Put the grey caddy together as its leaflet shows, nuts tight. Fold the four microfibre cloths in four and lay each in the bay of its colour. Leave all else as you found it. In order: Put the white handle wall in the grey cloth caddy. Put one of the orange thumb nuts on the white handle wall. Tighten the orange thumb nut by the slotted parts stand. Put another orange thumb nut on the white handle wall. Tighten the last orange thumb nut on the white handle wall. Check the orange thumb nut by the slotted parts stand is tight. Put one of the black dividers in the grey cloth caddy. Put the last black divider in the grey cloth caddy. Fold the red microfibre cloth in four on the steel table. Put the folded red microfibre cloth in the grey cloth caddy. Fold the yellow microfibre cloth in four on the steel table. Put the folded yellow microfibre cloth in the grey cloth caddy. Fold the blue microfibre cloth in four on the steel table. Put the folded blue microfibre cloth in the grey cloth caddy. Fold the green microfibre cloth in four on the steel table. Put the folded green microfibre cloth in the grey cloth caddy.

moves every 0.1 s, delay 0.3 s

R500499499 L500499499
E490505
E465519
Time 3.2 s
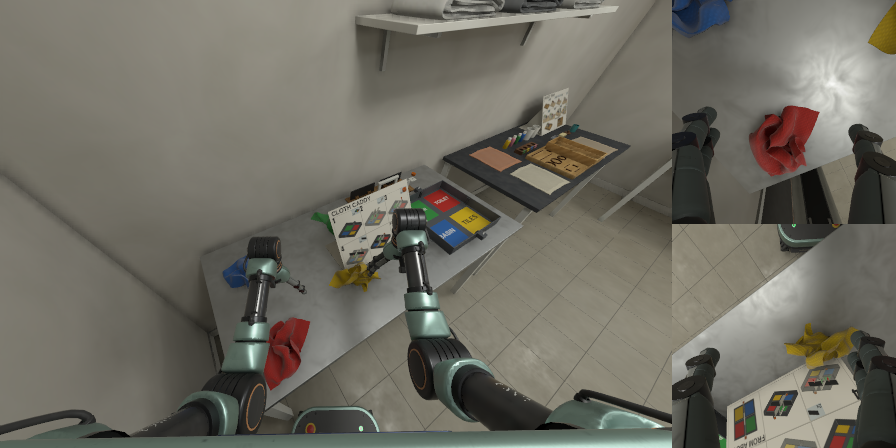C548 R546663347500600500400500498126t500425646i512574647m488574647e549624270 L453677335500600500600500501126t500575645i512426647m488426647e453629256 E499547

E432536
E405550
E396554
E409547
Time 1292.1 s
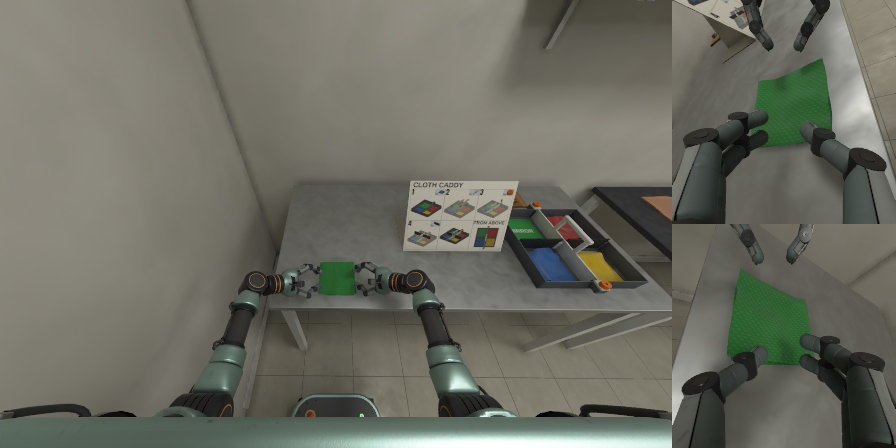C549 R517687349431560540500445584031t500475646i512524646m488523647e558632248 L484687347576554536500555417031t500525645i512476647m488477646e440631250 E500549

R486509519494501499500 L511509523493502498500
R491515512496500498500 L507516516495501498500
R496518504498500499500 L504518508
R499516501 L502516501499500500500
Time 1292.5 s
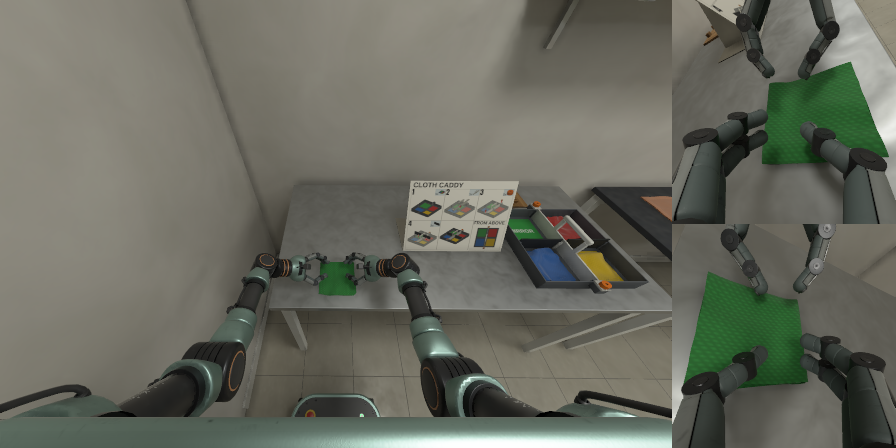C549 R511689358432565534501454589032t500475646i512524647m488524647e554627262 L489690358580554528500546411032t500525645i512476647m488476646e442624270 E500549

R501510498 L500510497
hold
hold
hold
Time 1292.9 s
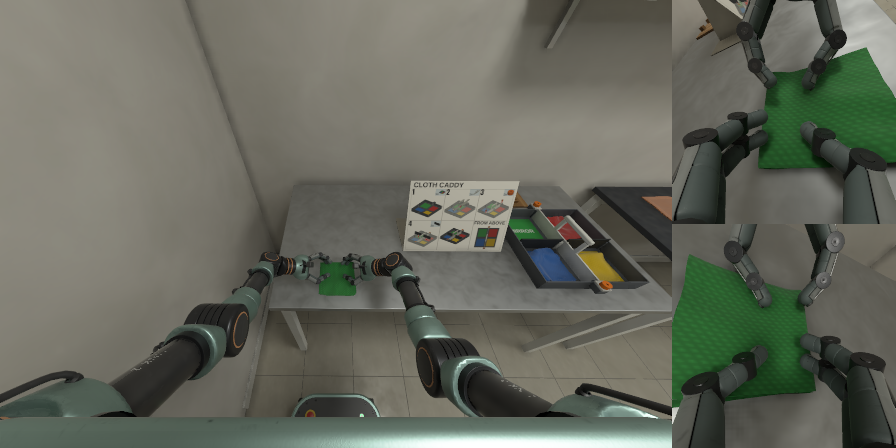C549 R509696360432566533500456590031t500476645i512524647m488524647e553625267 L490696361580553526500544410032t500525645i512476647m488476646e442616282 E500549

Rt500497500
R502501497 L501500498t500501500
R504502494499500499500t500497501 L503500495500500501500t500502500
R507502490t500497501 L505500492
R510502486t500496501 L508500489
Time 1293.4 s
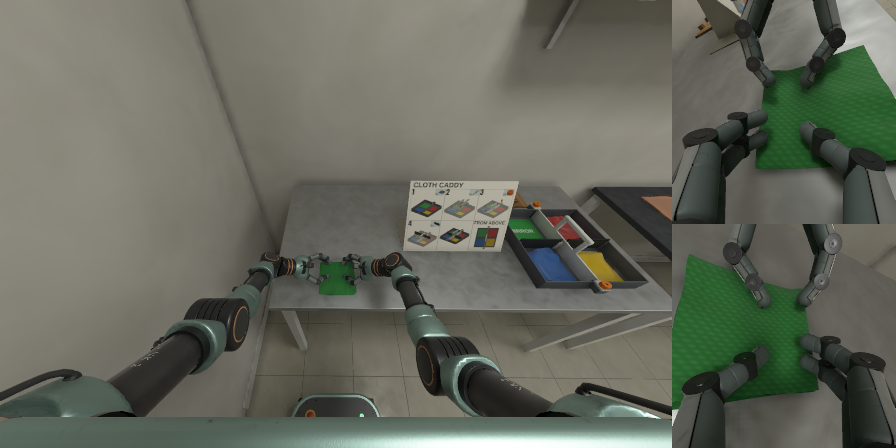C549 R509696360433566533501456590030t500476645i512524647m488524647e553625267 L490696361580554526500544410031t500524645i512476647m488476646e442615283 E500549

R512501483500500499500t500495501 L510500488t500503501
R512501483 L511500488t500503501
R512501483t500494502 L510500488
R511502483t500494502 L510500488t500504501
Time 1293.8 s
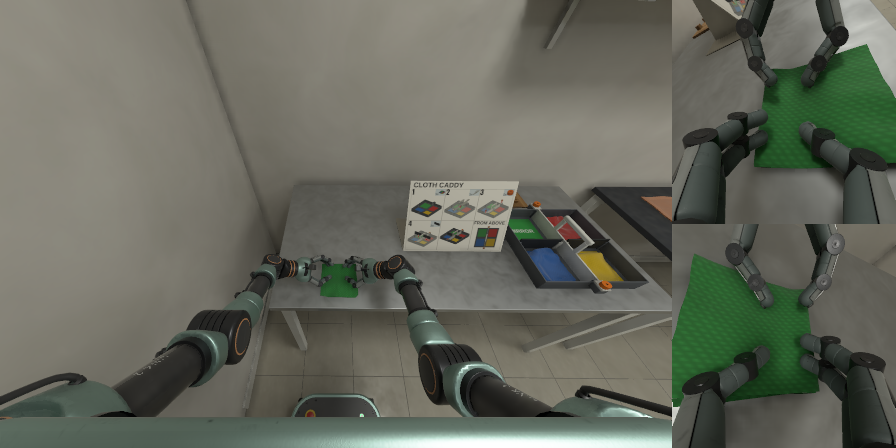C549 R512696356433567533501457590029t500477645i512524647m488524647e555627263 L493696358580554526500544410030t500524645i512476647m488476646e444620277 E500549

R511502483 L511500488
R511502483t500494501 L511500488
R511502483 L510500488t500503501
R511502483t500493501 L511501488
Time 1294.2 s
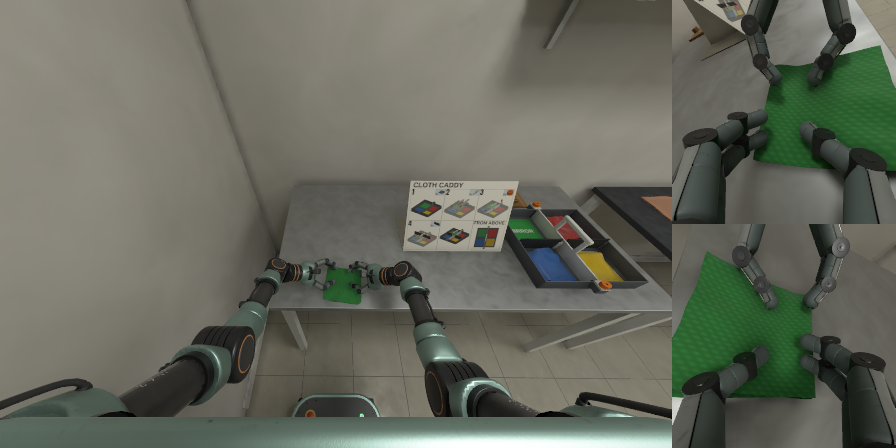C549 R516696350433567533501456590030t500477645i512524647m488524647e557630256 L498696354580554526500544410031t500525645i512476647m488476646e446623270 E500549

R511502483t500493502 L511501489
R510502483 L511501489t500503501
R509502484t500493502 L510500489
R508502486 L508501491
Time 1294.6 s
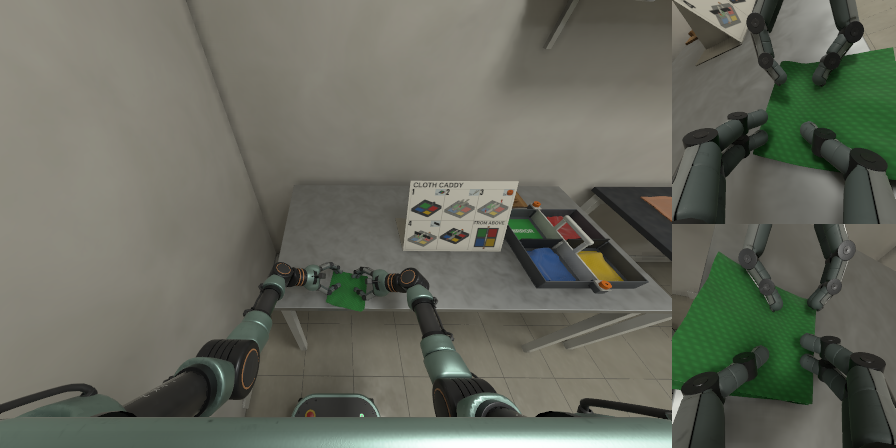C549 R520696344433567533501456590031t500476645i512524647m488524647e559631250 L502696350580554526500544410032t500525645i512476647m488476646e449626265 E500549

R506502490 L506501493
Rt500493501 Lt500503501
hold
hold
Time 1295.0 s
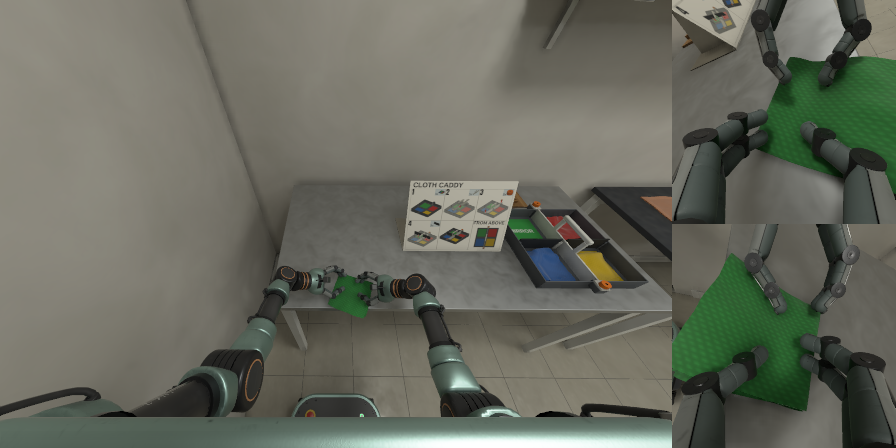C549 R523696340433567533501456590031t500475646i512524647m488524647e561632246 L505696347580554526500544410032t500525646i512476647m488476646e451627262 E500549

R503490495t500487501i500505500m500505500
R507479492501500499500t500486501 Lt500504501
R509481484508501499500t500491500
R510492475514501499500t500502499
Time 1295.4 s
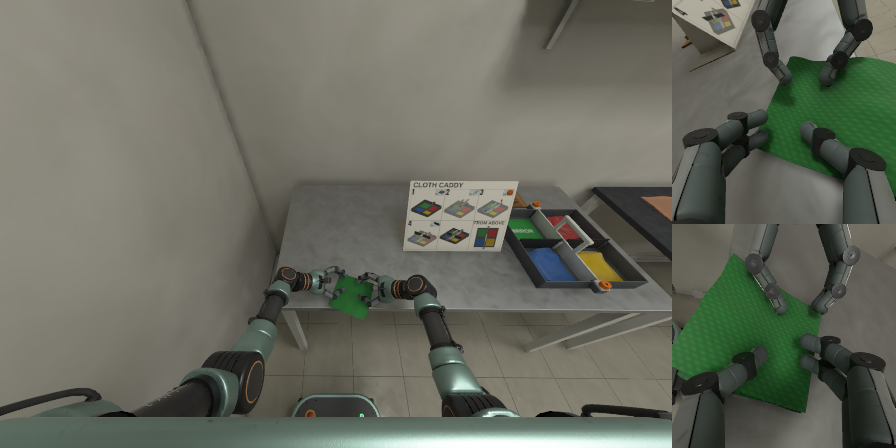C549 R524695339433567532500457590036t500472646i512525647m488524647e562632244 L505696347580554526500544410031t500525646i512476647m488476646e451627262 E500549

R510500470517501498500t500506499m500501500
R510500470518501498500t500506500
R511501470518502498500
R510501471518502498500t500502500
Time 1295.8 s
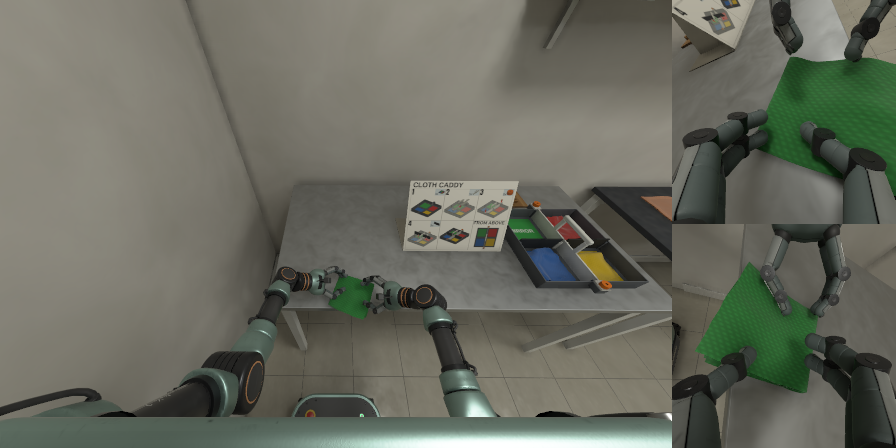C549 R528690331435563543500443582045t500466646i512529647m488528647e565633229 L505696347580554526499544410031t500525646i512476647m488476646e451627262 E500549

R507504472517502498500
R505507472517502498500
R500513475518503498500
R494518478518504498500 Lt500505501
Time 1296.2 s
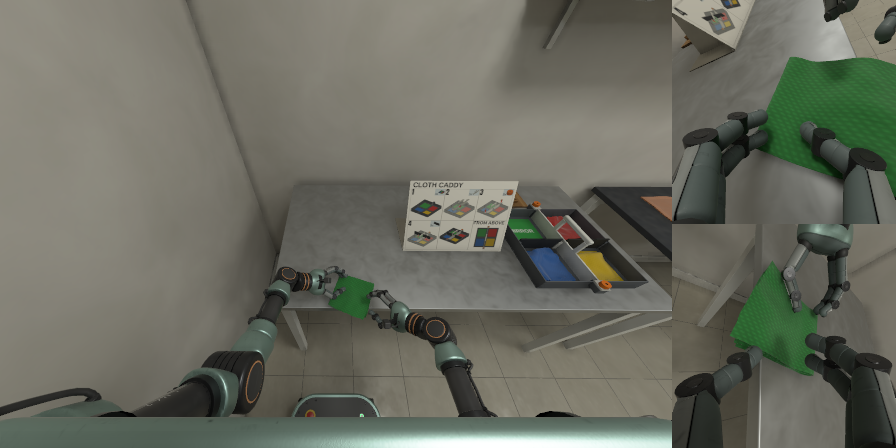C549 R532691320438552559500425566042t500470646i512529647m488529647e567630212 L505696347580554526500544410031t500525646i512476647m488476646e451627262 E500549

R492520479517504498500
R492519480516504497500
R493516483514504497500
R495513486511503498500
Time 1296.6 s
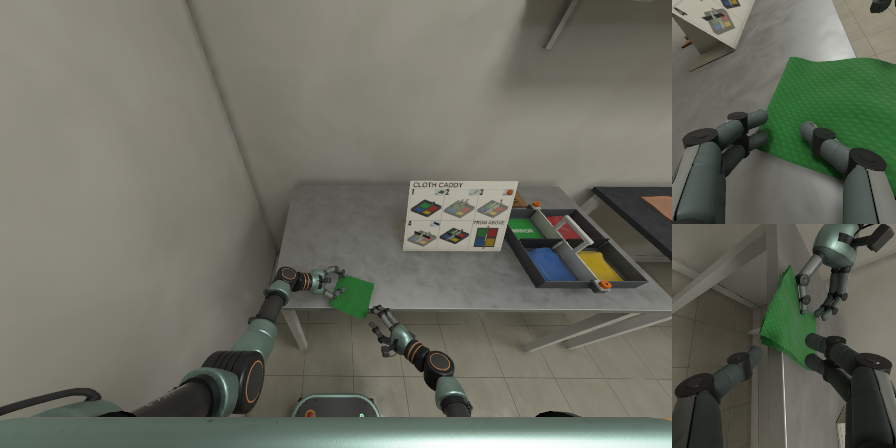C549 R531696312442539572501412548042t500470646i512529647m488529647e565628206 L505696347580554526500544410032t500525646i512476647m488476646e451627262 E500549

R497507492507502499500
hold
hold
hold
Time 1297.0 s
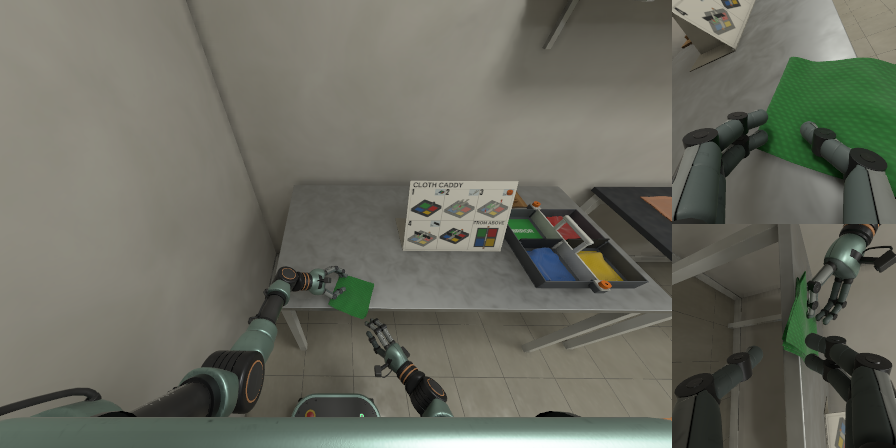C549 R529703306447527581500405532042t500470645i512529647m488529647e560628205 L505696347580554526500544410032t500525646i512476647m488476646e451627262 E500549

L501501497t500504501
L502501495
L502501494
L502501494
hold
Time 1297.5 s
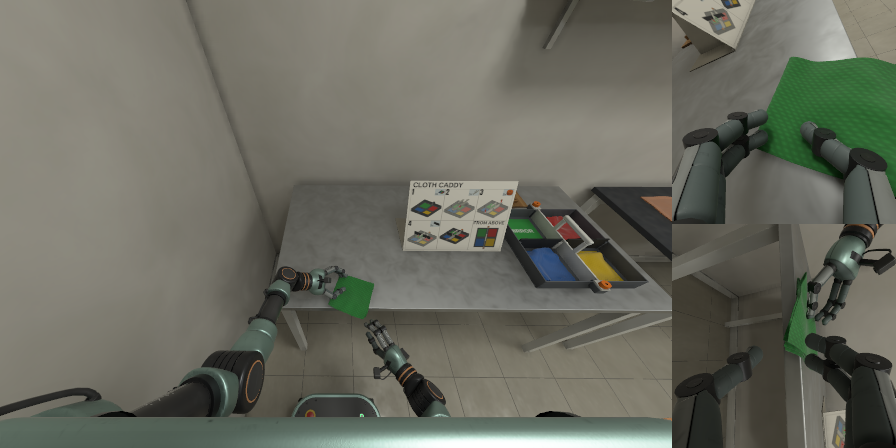C549 R529703306447526581500405531042t500470646i512529647m488529647e559628205 L505696347580554526500544410032t500525646i512476647m488476646e451627262 E500549

hold
hold
R499501508
R498502517
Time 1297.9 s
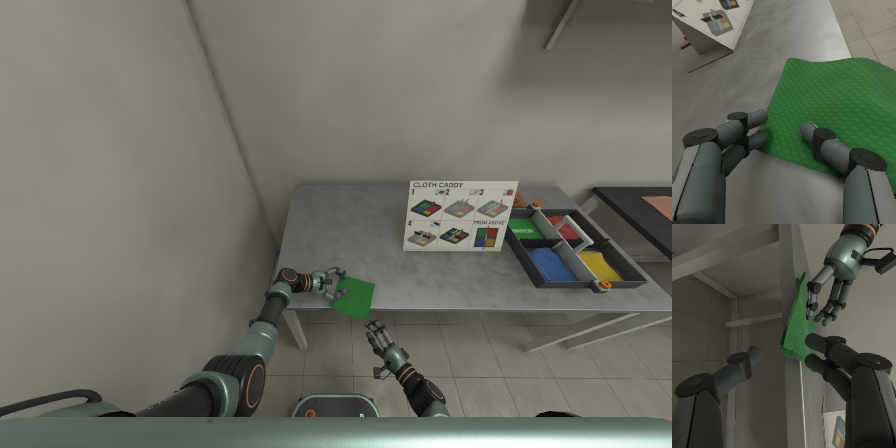C549 R529703306447526581500405531042t500470646i512529647m488529647e559628205 L506696345580554526500544410032t500525646i512476647m488476646e452628260 E500549

R497502522
R496502522 L500501498
R496502521
R495501521
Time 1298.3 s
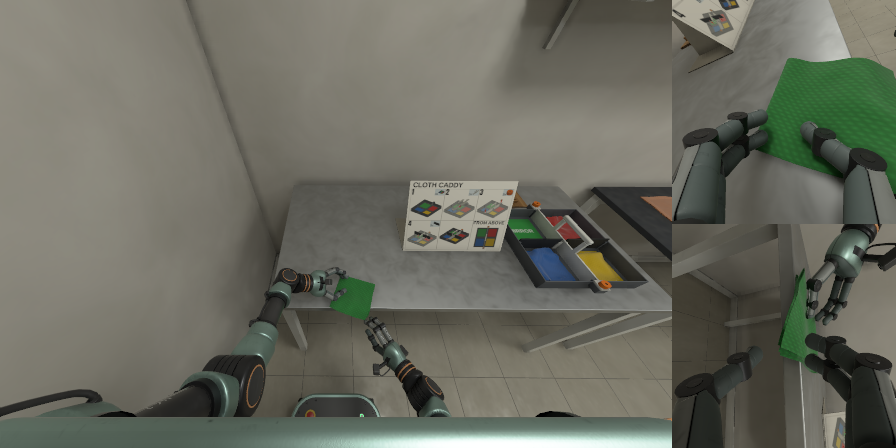C549 R528703310447526581500405531042t500470645i512529647m488529647e559630210 L506696346580554526500544410032t500525646i512476647m488476646e452628260 E500549

R492500519
R488497516
R491493508
R496488502
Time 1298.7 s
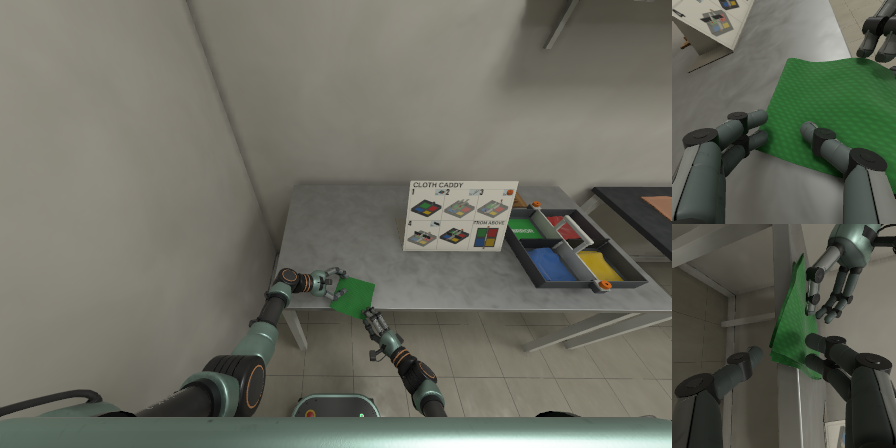C549 R527704318447526581500405531042t500470645i512529647m488529647e558631216 L506696345580554526500544410032t500525646i512476647m488476646e452628260 E500549

R500487499
R501488498
R500491499
hold
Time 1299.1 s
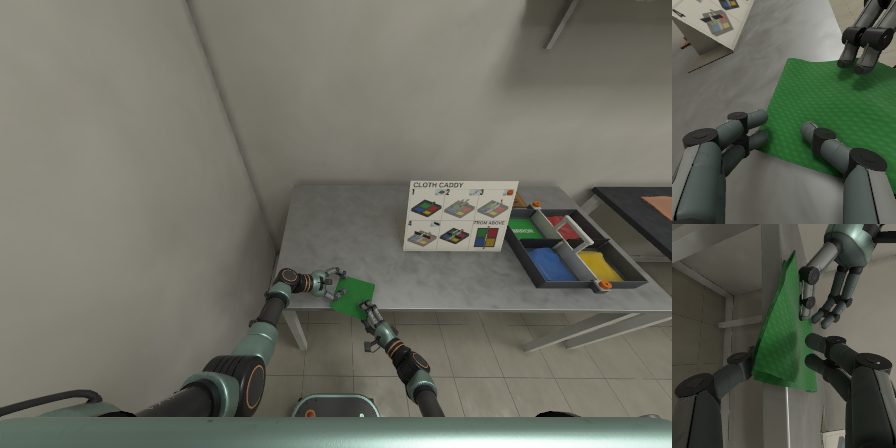C549 R523701322447526581500405531042t500470646i512529647m488529647e556631216 L506696345580554526500544410032t500525646i512476647m488476646e452628260 E500549

hold
hold
R500500500t500502500i500499500m500498500
Rt500506499i500495499m500495499 Lt500504500
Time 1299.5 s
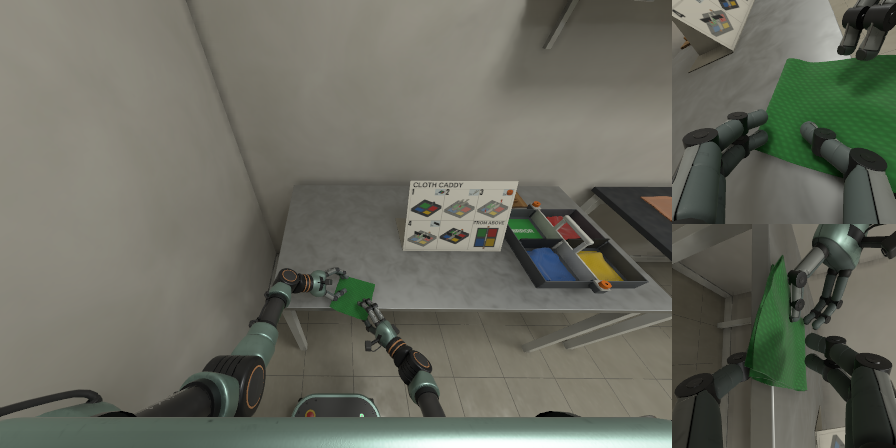C549 R523699322447527581500405531042t500470645i512529647m488529647e556631215 L506696345580554526500544410032t500525646i512476647m488476646e452628260 E500549

R500501499t500505500i500495500m500495500
Rt500505500i500495500m500495500
R500501499t500504500i500496500m500496500
Ri500498500m500498500 Lt500503501
R500500499t500508498i500494499m500494499
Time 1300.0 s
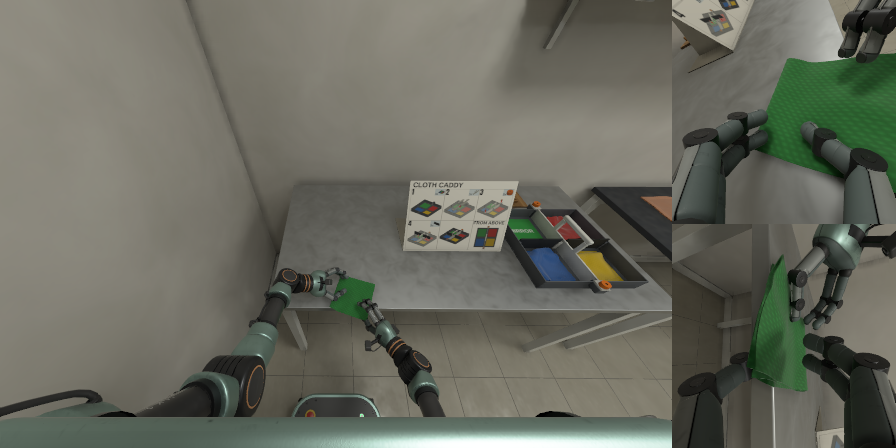C549 R523699322447526581500405531033t500475645i512525646m488525646e556631215 L506696345580554526500544410032t500525645i512476647m488476646e452628260 E500549

R500500499t500504500i500496500m500495500
R500501499t500504500i500496500
Rt500503501i500497501m500496501
Rt500503501i500496501m500496501
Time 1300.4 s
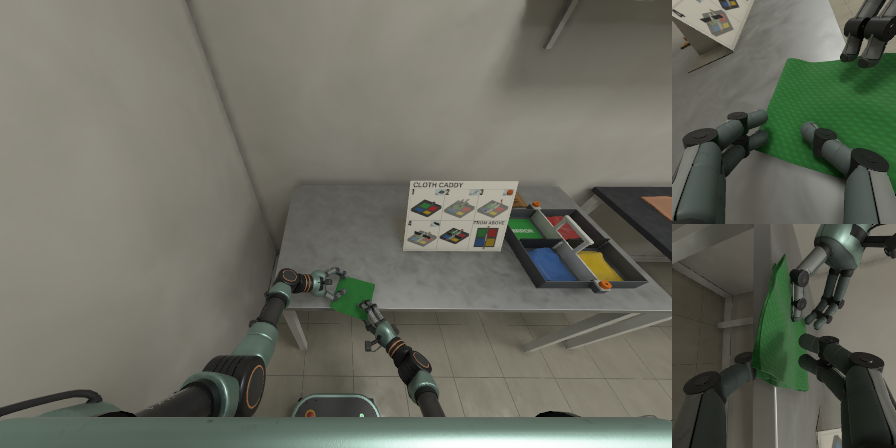C549 R523700322447526581500405531023t500480645i512521646m488520646e556631216 L506696345580554526500544410032t500525645i512476647m488476646e452628260 E500549

R500500500i500496500m500497500 Lt500503502
Rt500504499i500496499m500496499
Rt500510496i500492497m500492497
Rt500501500i500499500m500499500
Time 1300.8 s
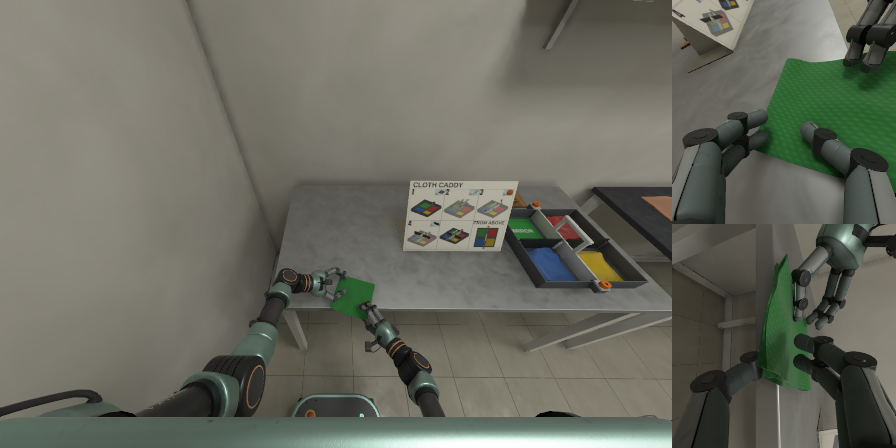C549 R523700322447527581500405531016t500483645i512517647m488516647e556631216 L506696345580554526500544410032t500525645i512476647m488476646e452628260 E500549

Rm500502501
Rt500499501i500501501m500500501
Rt500503501i500497500m500496500
Ri500496500m500495500 Lt500504500
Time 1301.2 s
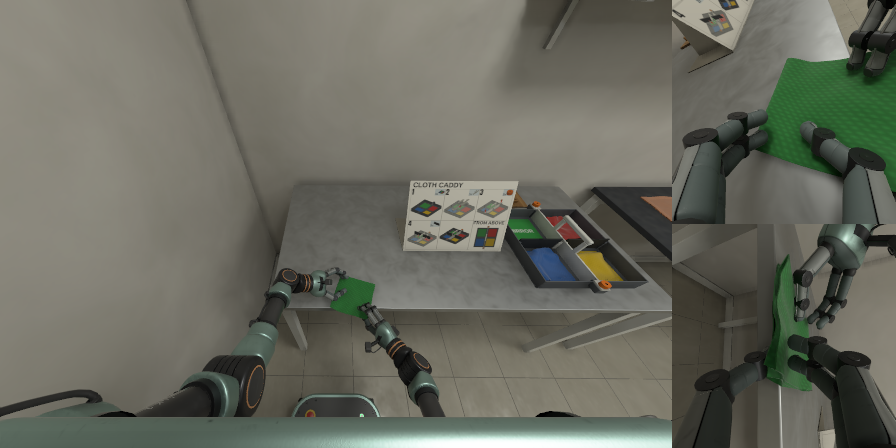C549 R524700322447527581500405531007t500487644i512512646m488511646e556631216 L506696345580554526500544410032t500525646i512476647m488476646e452628260 E500549

Rt500504501m500495500
R499499502t500505500i500496500m500495500
Rt500505500i500495500m500494499
Rt500506499m500492499
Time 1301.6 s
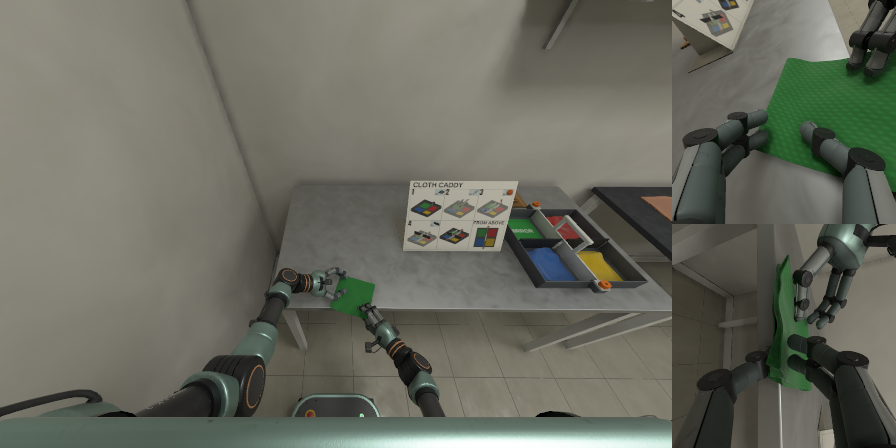C549 R524700322447527581500405531005t500488646i512511646m488510647e556631216 L506696345580554526500544410032t500525646i512476647m488476646e452628260 E500549

Rt500502499i500494499m500496498
Ri500493499
Ri500493499
Ri500493499 Lt500503501
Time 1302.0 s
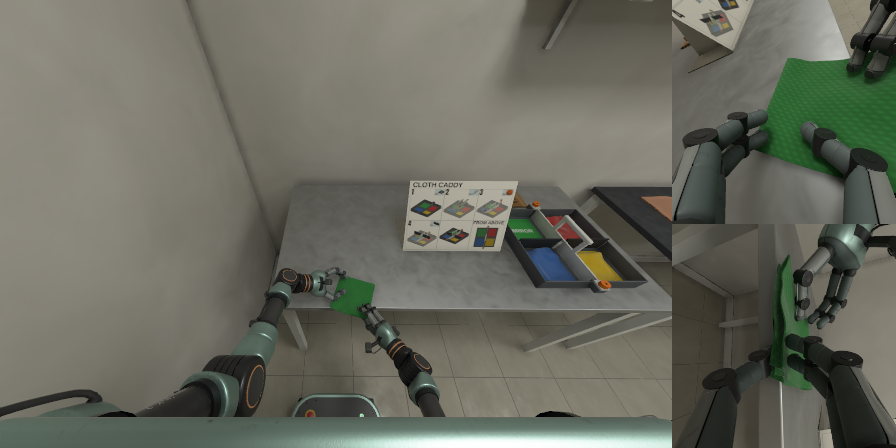C549 R524700322447527581500405531003t500489647i512508647m488510648e556631216 L506696346580554526500544410032t500525645i512476647m488476646e452628261 E500549

Rt500508497i500494497m500492497
Rt500516493i500488494m500486494
Rt500523488i500483490m500480491
Rt500524488
Ri500483491
Rt500523488
hold
Lt500502501
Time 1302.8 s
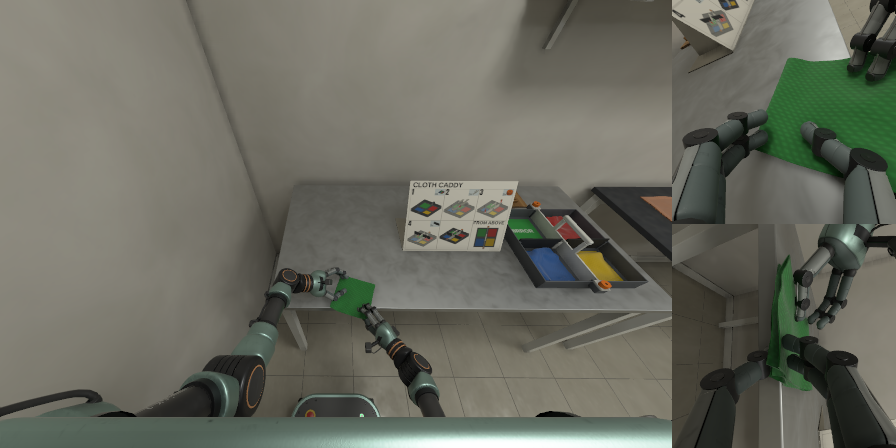C549 R524701322447527581500405531002t500489646i512506647m488509647e556631216 L506696345580554526500544410032t500525645i512476647m488476646e452628260 E500549

hold
L497495498
L493488497
L491483496t500501500
L490481496t500499499
R499493505498500500500 L485480495499501500500
R499486508495500500500 L477481493498501499500
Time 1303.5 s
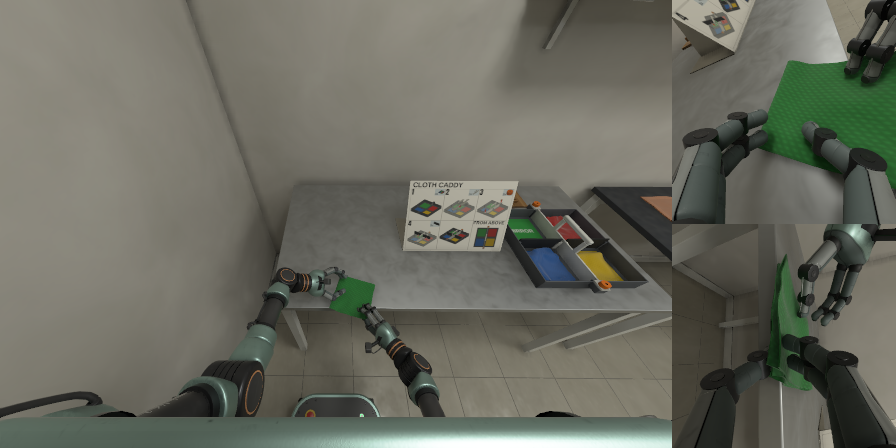C549 R524701321447527581500405531002t500489646i512506647m488509647e556631216 L504693344580555526499544410034t500527646i512476647m488476646e451629257 E500549

R499480510493501500500m500481491 L472481492497500499500t500499500
R500478512494501500500 L471482491497500499500
R500477514494501500500 L472480492497501499500
R501481508492500500500t500519491i500486493m500485493 L472481491496501499500
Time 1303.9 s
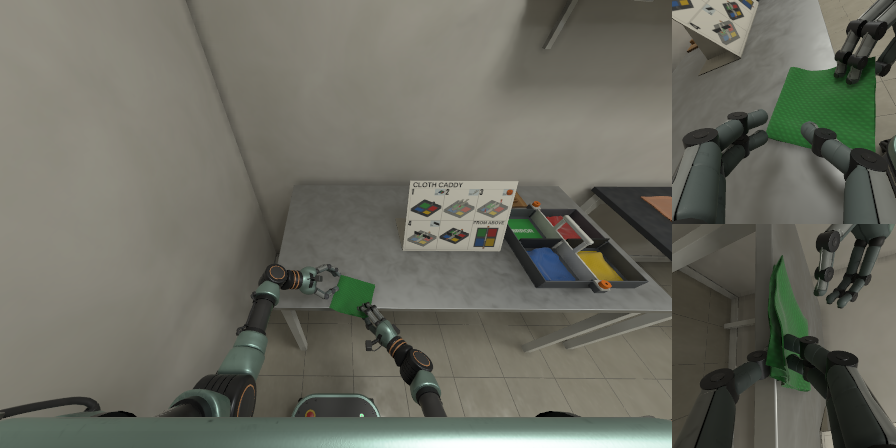C549 R523697322447532578500408538001t500489646i512506647m488508647e555630213 L496685342580555524499542409032t500526645i512476647m488476646e446631252 E500549

R502480507492501500500t500513495i500490496m500490496 L475483491497499502500
R503479508491501500500t500512495i500491496m500491496 L478484489497498505500
R503479509490502500500 L482486489497497508500
R504478511489502499500 L482486489496497509500
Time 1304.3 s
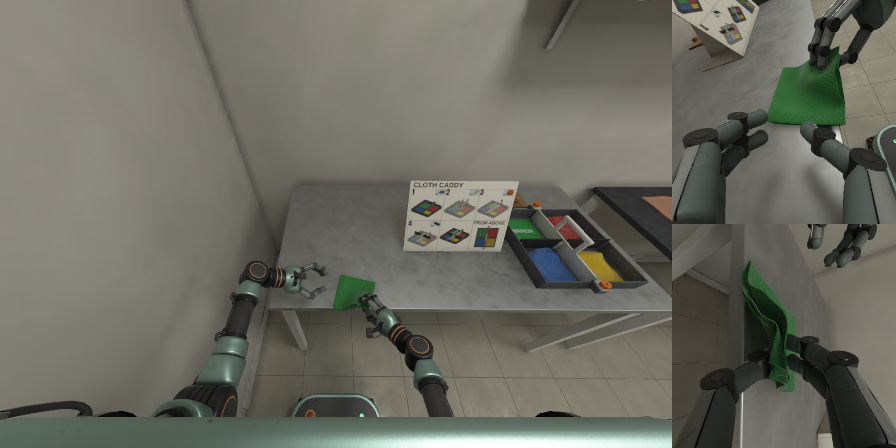C549 R524689327448541575500412547002t500488646i512506647m488508647e555630211 L484678338580556522499537407032t500525646i512476647m488476646e438632246 E500549

R504479512489502499500 L481487491497497509500
R504479511489502499500 L481487491497497508500
R504479511489502499500 L482486490497497508500
R504478511489501499500 L481486489496497509500
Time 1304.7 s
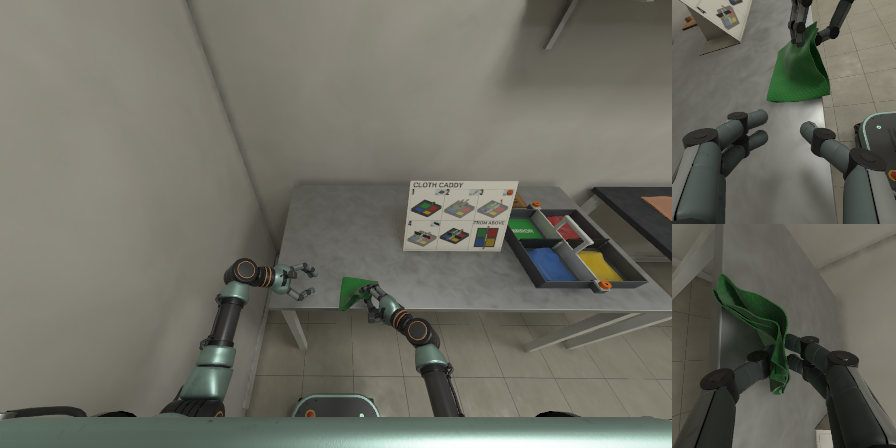C549 R525681331450552569500420560002t500488646i512507648m488508647e554631214 L476672334571566522499533406032t500525646i512476647m488476646e435632242 E500549

R503479510489501499500 L481486489496498509500
R504479510489502499500 L482487490497498509500
R507480510489502497500 L484489491497498509500
R511480510489502495500 L486490491498498508500
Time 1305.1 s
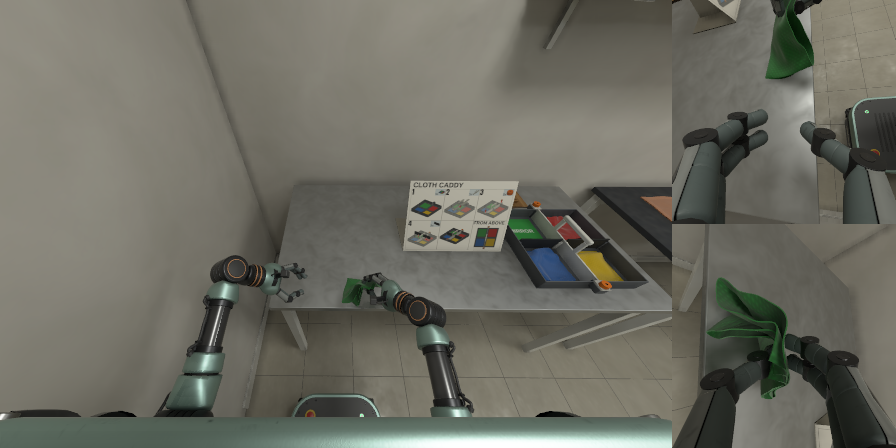C549 R527673336452563561500430572002t500488646i512507648m488508647e554632220 L468667330562576521499528404032t500525646i512476647m488476646e431632239 E500549

R514481510489503495500 L487491491498498508500
R514481510490503495500 L487492491498498508500
R514481510490503494500 L487492491498498508500
R515481510489503494500 L486492491498498508500
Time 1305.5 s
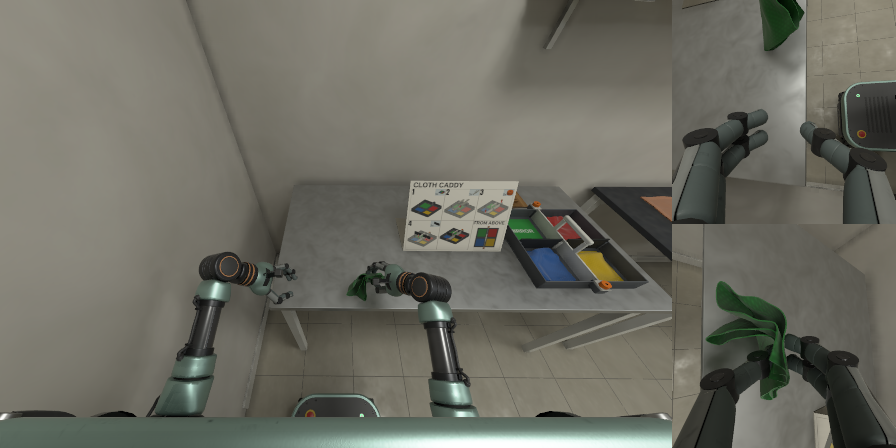C549 R531665340458574552500442582002t500488646i512507648m488508647e555633230 L462663327552583520499524403032t500525646i512476647m488476646e429632237 E500549

R515481510489503494500 L486492491498499508500
R514482510489503494500 L487492492498499508500
R514481510490503494500 L488491491498498508500
R514481509490503494500 L487491491498498508500
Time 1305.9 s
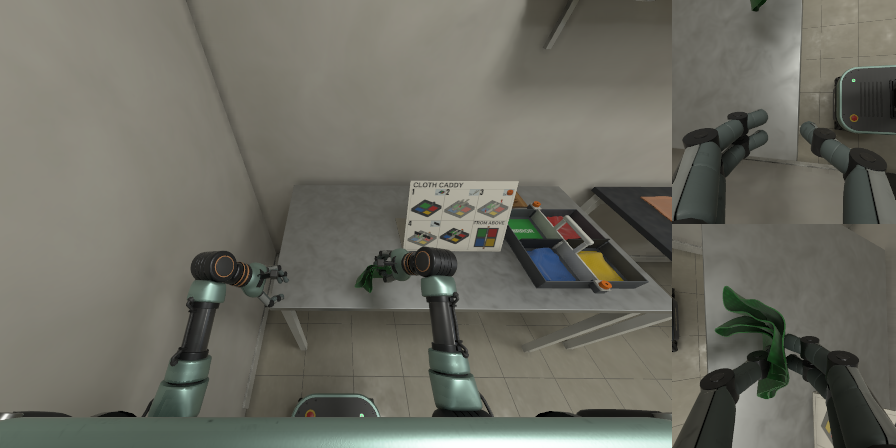C549 R537658344467584542499455589002t500488646i512506647m488508647e556632243 L456661323541589519499522402032t500525646i512476647m488476646e427632236 E500549

R514481510489503494500 L487492491498498508500
R513482509489503494500 L487493492498499508500
R510486507493502496500 L491494493498499506500
R505494502497501498500
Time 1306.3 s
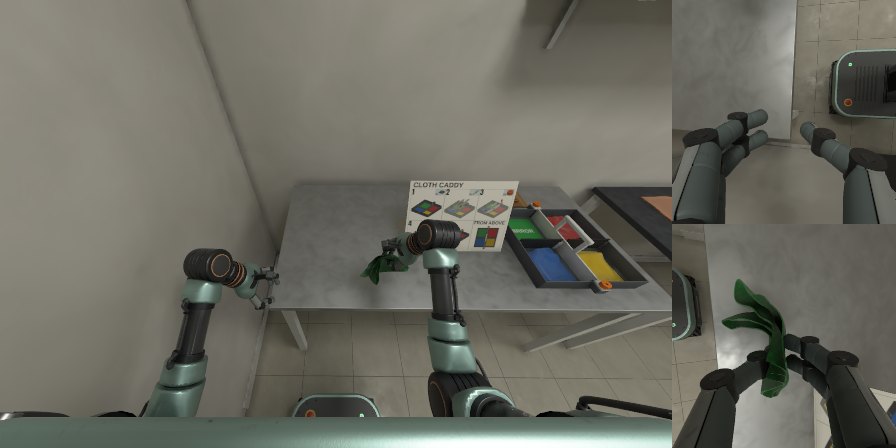C549 R543651348475592530500469595002t500488646i512506647m488508647e557629257 L450657320531593518499519402032t500525646i512476647m488476646e427632236 E500549

hold
hold
hold
hold
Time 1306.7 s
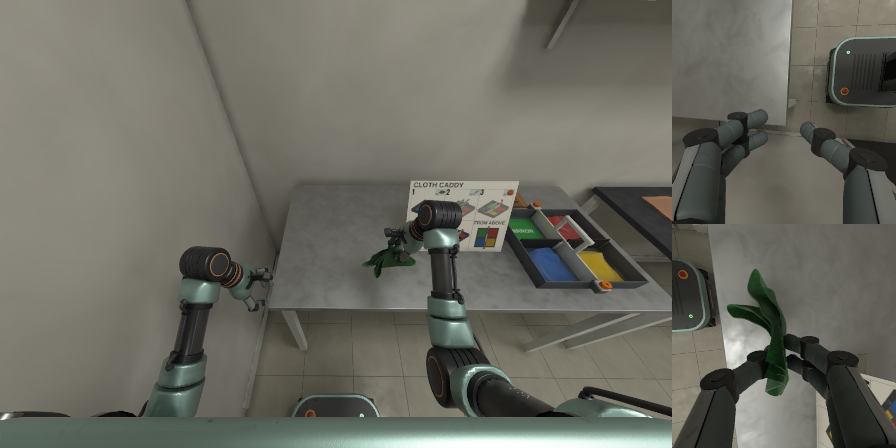C549 R546648349480595524501475597002t500488646i512506647m488508647e558627263 L448656318526595516499517401032t500525646i512476647m488476646e427632236 E500549

hold
hold
hold
hold
